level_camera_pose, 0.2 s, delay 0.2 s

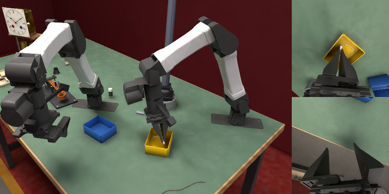R -287 520 643, 0 100 7, 98 1 -18, 75. L 57 592 694, 15 98 -10, -97 13 -22, 5. Camera 636, 0 52 85, 100 0 0
R428630411500600507598501482075 L514648423515598490403513478005

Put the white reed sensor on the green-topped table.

L513629423511599489403508479002
